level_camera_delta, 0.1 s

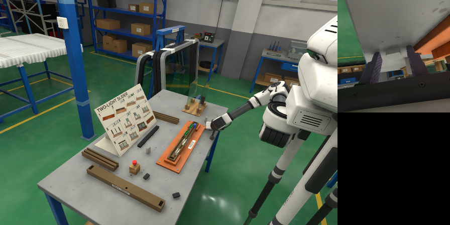R 369 788 1091, 4 71 70, -100 0 6, 47. Base. Camera 804, 5 53 85, 100 -9 0

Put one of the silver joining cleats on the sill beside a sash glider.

R500500500500500500460 B500500500
